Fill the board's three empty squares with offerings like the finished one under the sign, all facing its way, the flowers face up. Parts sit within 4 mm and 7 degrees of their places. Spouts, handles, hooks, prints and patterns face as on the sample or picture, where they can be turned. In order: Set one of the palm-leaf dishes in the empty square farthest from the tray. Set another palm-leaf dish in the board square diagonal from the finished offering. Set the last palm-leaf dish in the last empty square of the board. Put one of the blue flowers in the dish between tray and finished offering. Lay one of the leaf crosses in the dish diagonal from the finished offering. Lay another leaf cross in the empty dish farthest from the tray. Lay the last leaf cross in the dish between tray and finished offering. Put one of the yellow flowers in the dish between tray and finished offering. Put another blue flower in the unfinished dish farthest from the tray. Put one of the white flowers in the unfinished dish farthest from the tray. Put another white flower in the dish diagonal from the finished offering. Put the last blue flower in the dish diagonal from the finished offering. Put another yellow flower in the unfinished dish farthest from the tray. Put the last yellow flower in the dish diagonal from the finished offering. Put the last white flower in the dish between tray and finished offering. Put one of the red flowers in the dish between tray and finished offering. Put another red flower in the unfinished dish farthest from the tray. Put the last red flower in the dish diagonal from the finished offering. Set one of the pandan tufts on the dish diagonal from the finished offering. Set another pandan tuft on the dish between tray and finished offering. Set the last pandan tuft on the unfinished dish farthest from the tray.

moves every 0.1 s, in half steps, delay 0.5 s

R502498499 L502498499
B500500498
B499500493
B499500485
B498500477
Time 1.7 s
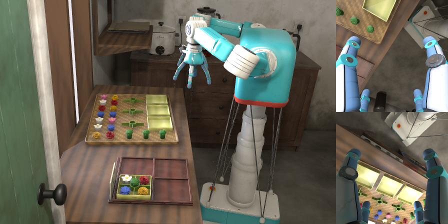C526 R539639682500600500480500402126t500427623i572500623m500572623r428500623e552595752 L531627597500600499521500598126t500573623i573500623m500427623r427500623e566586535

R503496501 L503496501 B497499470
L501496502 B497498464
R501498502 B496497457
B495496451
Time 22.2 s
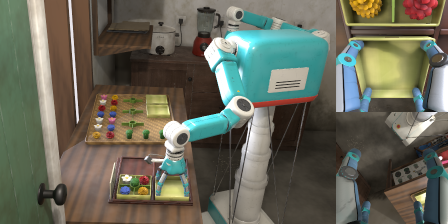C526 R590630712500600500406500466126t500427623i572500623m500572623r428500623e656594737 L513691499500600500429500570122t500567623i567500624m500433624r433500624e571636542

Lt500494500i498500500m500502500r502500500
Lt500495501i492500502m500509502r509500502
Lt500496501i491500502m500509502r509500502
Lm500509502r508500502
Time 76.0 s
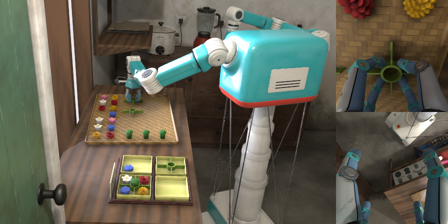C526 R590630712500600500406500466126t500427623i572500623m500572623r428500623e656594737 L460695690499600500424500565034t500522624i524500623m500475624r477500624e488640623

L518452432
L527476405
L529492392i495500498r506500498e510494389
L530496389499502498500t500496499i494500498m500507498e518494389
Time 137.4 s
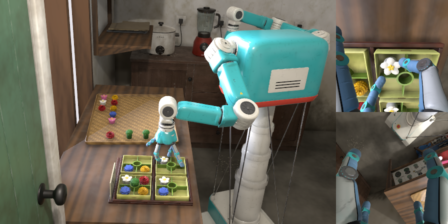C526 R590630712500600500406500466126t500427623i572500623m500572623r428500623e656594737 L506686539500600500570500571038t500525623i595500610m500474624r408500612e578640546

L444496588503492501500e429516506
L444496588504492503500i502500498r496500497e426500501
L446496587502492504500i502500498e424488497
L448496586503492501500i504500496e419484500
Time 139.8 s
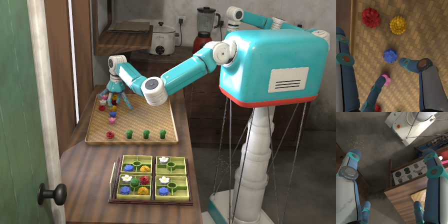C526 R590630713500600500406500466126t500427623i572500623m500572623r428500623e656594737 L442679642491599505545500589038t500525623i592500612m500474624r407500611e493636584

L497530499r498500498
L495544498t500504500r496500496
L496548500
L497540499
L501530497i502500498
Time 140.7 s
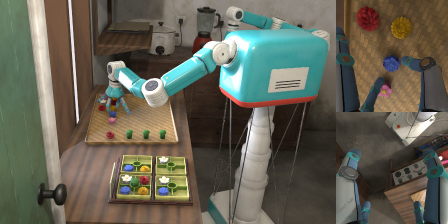C526 R590630712500600500406500466126t500427623i572500623m500572623r428500623e656594737 L441688642491599505545500589046t500530623i592500612m500471624r408500613e493639586

hold
Lt500495500i506500495m500506500
hold
Lt500495500m500506500
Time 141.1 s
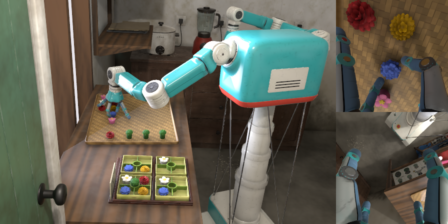C526 R590630712500600500406500466126t500427623i572500623m500572623r428500623e656594737 L440693642491599505545500589046t500530623i591500613m500470624r408500612e494641586

Lt500495500m500506500
Lt500495500m500506500
Lt500495500m500506500
Lt500498499m500505498
Li498500501r497500498
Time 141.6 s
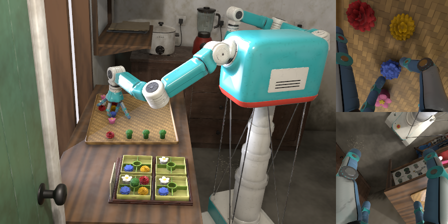C526 R590630712500600500406500466126t500427623i572500623m500572623r428500623e656594737 L440693642491599505545500589038t500526623i594500610m500475624r408500612e494641586

L499488498t500498498i498500502r498500498e501504502
L501468497i498500502m500503498r499500499
L508450489500496500500i496500503
L516440471500490500500i498500502r503500502
L529446447500484500500
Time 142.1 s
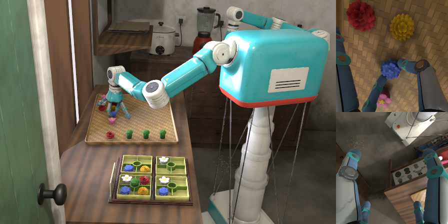C526 R590630712500600500406500466126t500427623i572500623m500572623r428500623e656594737 L441693642491599505545500589031t500522624i596500609m500478625r408500612e494641586

L542464424500478500500i498500501r503500502e537500433
L549484409499472498500i499500500e554510427
L552494405499470498500e563510426
L551498408500470500500i499500500e569508430
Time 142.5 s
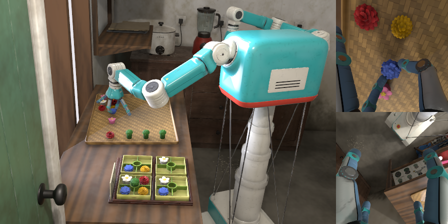C526 R590630713500600500406500466126t500427623i572500623m500572623r428500623e656594737 L441687641491599505544500590031t500523623i594500611m500479623r407500611e494639585

L551500408500470500500e572502431
L550500406499470498500e570480427
L551500408499472498500e573476432
L553498407500472500500
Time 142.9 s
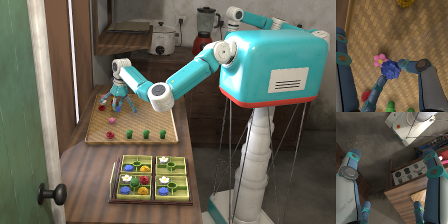C526 R590630712500600500406500466126t500427623i572500623m500572623r428500623e656594737 L449679626490599503529500596031t500522623i590500613m500479623r410500613e501638571

L553500407502470499500e589498454
L550500406501470497500e591508466
L550500406499470498500e590506473
L551500408498470501500e589494476
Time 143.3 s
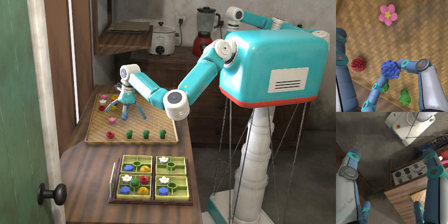C526 R590630712500600500406500466126t500427623i572500623m500572623r428500623e656594737 L460679606489599501507500600030t500522623i589500613m500479623r410500613e517637555

L553500407500470500500e588488479
L550498406500472500500e586498491
L550498406499472498500e580506501
L551500408499470498500e574518513
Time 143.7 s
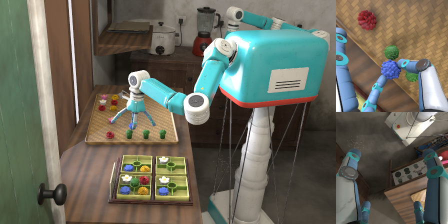C526 R590630712500600500406500466126t500427623i572500623m500572623r428500623e656594737 L472679585490600499484499599030t500522623i589500613m500479623r410500613e536636544

L551500408500470500500e568514514
L551500408500470500500e559512514
L552500405499470498500e551512516
L548504414499474498500e540504513
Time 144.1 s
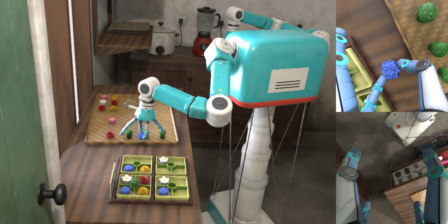C526 R590630712500600500406500466126t500427623i572500623m500572623r428500623e656594737 L483679565490599497463499593030t500522623i589500613m500479623r410500613e555635540

L540506425500478500500e532500510
L532506440498484501500e521512514
L522510459e509518513
L513508477e504510507
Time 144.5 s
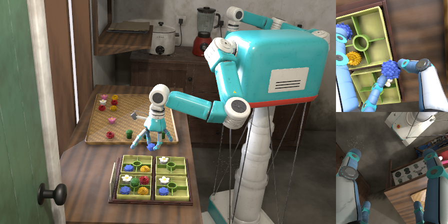C526 R590630712500600500406500466126t500427623i572500623m500572623r428500623e656594737 L495679544491599495442499582030t500522623i589500613m500479623r410500613e571638543

L506502490
hold
hold
hold
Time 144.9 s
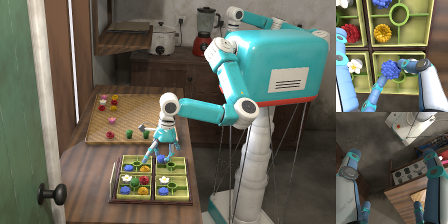C526 R590630712500600500406500466126t500427623i572500623m500572623r428500623e656594737 L504680527492599493430499571030t500522623i589500613m500479623r410500613e578640546

hold
L501508502
L501518502
L501526502
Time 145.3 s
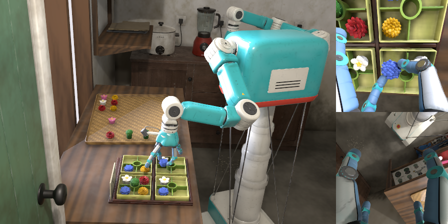C526 R590630712500600500406500466126t500427623i572500623m500572623r428500623e656594737 L506682524492599493429500571030t500522623i589500613m500479623r410500613e579641547

L500528500
L500524500
L500516500
L500508500
hold
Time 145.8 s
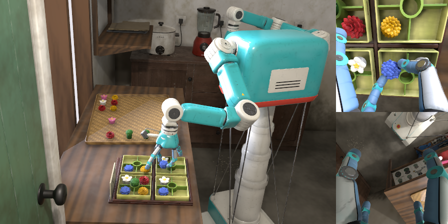C526 R590630712500600500406500466126t500427623i572500623m500572623r428500623e656594737 L506685525493599493429500571030t500522623i589500613m500479623r410500613e579642547

hold
L500498500
Lm500502500
Lt500499500m500501500
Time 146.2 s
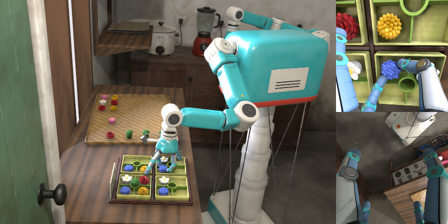C526 R590630712500600500406500466126t500427623i572500623m500572623r428500623e656594737 L506690525493599493429500571030t500522623i589500613m500479623r410500613e579643549

Lt500501500m500499500
Lt500503500m500498500
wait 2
L500494500i503500498m500498500r497500498
L500478500i504500498m500498500r496500497
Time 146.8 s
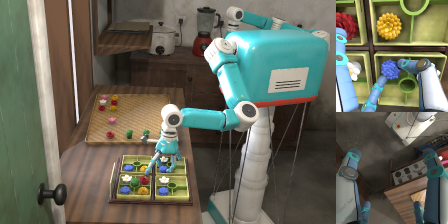C526 R590630712500600500406500466126t500427623i572500623m500572623r428500623e656594737 L506690525493599493429500571031t500522623i589500613m500479623r410500613e579644549

L497460504i505500496r495500496
L485454528502500499500i504500497r496500497e486494491
L473460557504500498500e473506496
L460476579503500496500i503500497e460516501
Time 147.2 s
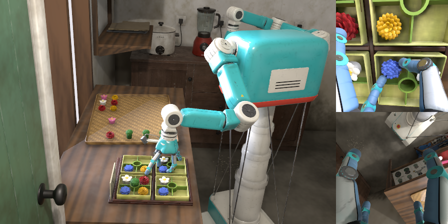C526 R590630712500600500406500466126t500427623i572500623m500572623r428500623e656594737 L506690525493599493429500571035t500525623i589500613m500477623r410500613e579644549

L455486591503500496500e450522504
L453494595504500495500e443526507
L452496598i502500498e437524508
L452496598504500498500e436502495
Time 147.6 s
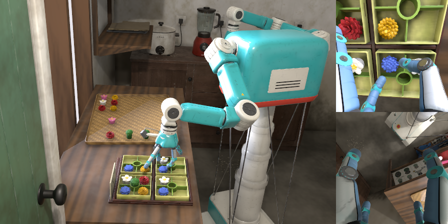C526 R590630712500600500406500466126t500427623i572500623m500572623r428500623e656594737 L505683527493599493429500571037t500525623i594500611m500475623r405500610e578642547

L453498595505500497500e434482485
L453496595504500495500i502500498e425478485
L454496597e419484495
L454498597504500498500e414478500
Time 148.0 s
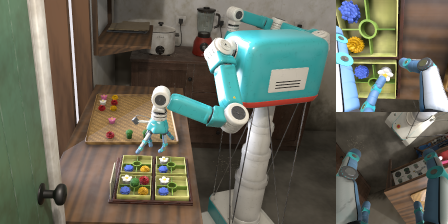C526 R590630712500600500406500466126t500427623i572500623m500572623r428500623e656594737 L495680546495600495429500571037t500525623i594500611m500475623r404500609e567646548

L453496595505500497500i502500498e409468503
L453496595505500497500e404468512
L453498595504500495500e406474522
L454496597i504500496e404472532
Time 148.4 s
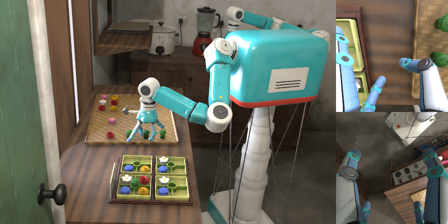C526 R590630712500600500406500466126t500427623i572500623m500572623r428500623e656594737 L484680568498600498429500571037t500525623i593500611m500475623r404500609e552644546

L454496597504500498500e410482545
L454496597505500497500e415486553
L453496595e418482559
L453496595504500498500
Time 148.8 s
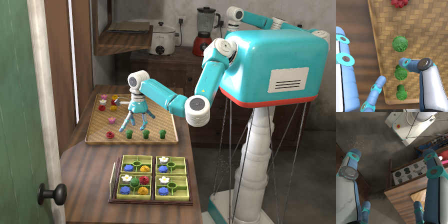C526 R590630712500600500406500466126t500427623i572500623m500572623r428500623e656594737 L474680589499600500429500571037t500525623i592500612m500475623r404500609e532638547

L454496594505500497500
L453496595505500497500
L454496597
L454496597504500498500
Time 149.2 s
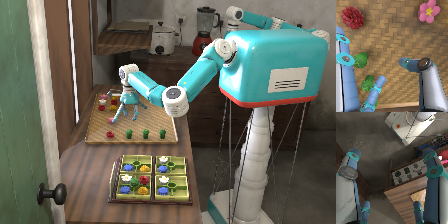C526 R590630712500600500406500466126t500427623i572500623m500572623r428500623e656594737 L464680611502600502429500571037t500525623i592500612m500475623r404500609e511634557

L454496594503500496500e459502598
L460496584504500498500e470506593
L466496572504500498500
L475496551
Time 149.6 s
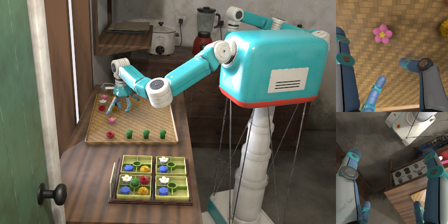C526 R590630712500600500406500466126t500427623i572500623m500572623r428500623e656594737 L453680631504600505429500571037t500525623i592500612m500475623r404500609e496632573

L482496534
L491498518
L498498505501500502500
hold
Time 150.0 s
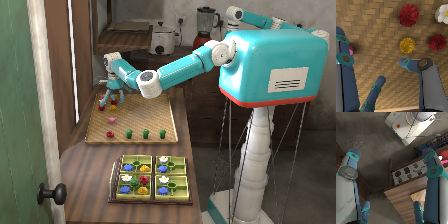C526 R590630713500600500406500466126t500427623i572500623m500572623r428500623e656594737 L443679652507600506429500570037t500525623i592500612m500475623r404500609e487632594

hold
L499520498t500505501m500495500
L499542498
L500548500t500504500m500496500
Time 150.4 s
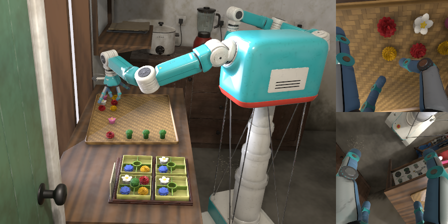C526 R590630713500600500406500466126t500427623i572500623m500572623r428500623e656594737 L439679660507599507429500571037t500525623i592500612m500475623r404500609e484631604

L500544500
L500536500
L501524497
L501510497
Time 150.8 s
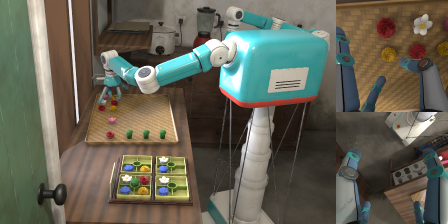C526 R590630712500600500406500466126t500427623i572500623m500572623r428500623e656594737 L439681660507600507429500571038t500526623i592500612m500474623r404500609e484632604

L502502499
hold
hold
Lt500497500m500505500
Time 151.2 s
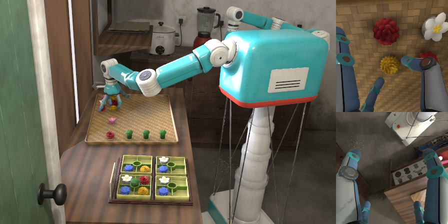C526 R590630712500600500406500466126t500427623i572500623m500572623r428500623e656594737 L439691660507600507429500571046t500530623i592500612m500471623r404500609e486636606

Lt500496500
Lt500496500m500505500
Lt500496501m500506500
Lt500496500m500506500
Lt500495500m500506500
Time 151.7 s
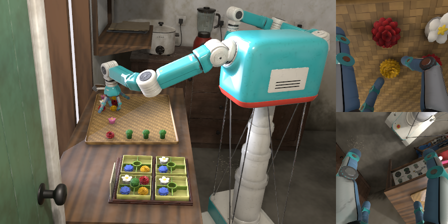C526 R590630712500600500406500466126t500427623i572500623m500572623r428500623e656594737 L439693660507600507429500571046t500530623i592500612m500470623r404500609e486636606

Lt500494500m500506500
Lt500498499m500504498
L499494498t500498499i502500498m500504498r501500501
L501478497r502500502
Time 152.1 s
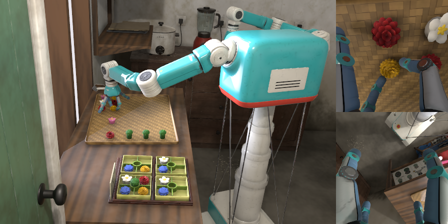C526 R590630712500600500406500466126t500427623i572500623m500572623r428500623e656594737 L439693660507600507429500571035t500525623i592500612m500477623r404500609e486636606

L502456495i501500499e497492490
L510442477500494500500r502500502
L522440455500488500500
L534456428500480500500
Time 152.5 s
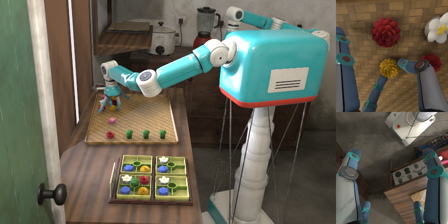C526 R590630712500600500406500466126t500427623i572500623m500572623r428500623e656594737 L439693660507600507429500571030t500523624i592500612m500479624r404500609e486636606

L543476410499476498500
L547490401501474497500e545508400
L549498400502472499500e555514403
L548500398500472500500e563512408
